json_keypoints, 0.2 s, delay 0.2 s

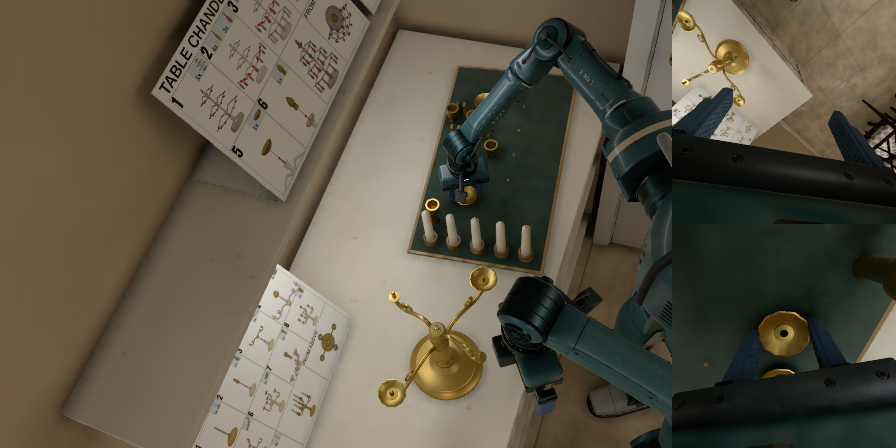R 327 -501 25, 0 -1 -100, 99 -11 0, 52. L 398 122 582, 0 0 -100, 0 100 0, 110. Base. Camera 525 443 1626, 7 -52 -85, -95 22 -21
{"right": {"points": [326.9, -500.2, 144.6, 291.0, -496.9, 24.5, 363.1, -504.8, 24.7]}, "left": {"points": [398.3, 122.2, 701.6, 398.3, 187.1, 581.5, 398.4, 57.1, 581.6]}, "base": [0.0, 0.0, 0.000]}

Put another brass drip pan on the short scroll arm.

{"right": {"points": [335.6, -488.7, 219.0, 304.6, -486.0, 98.9, 366.8, -492.8, 99.0]}, "base": [-0.1, 0.0, 0.000]}
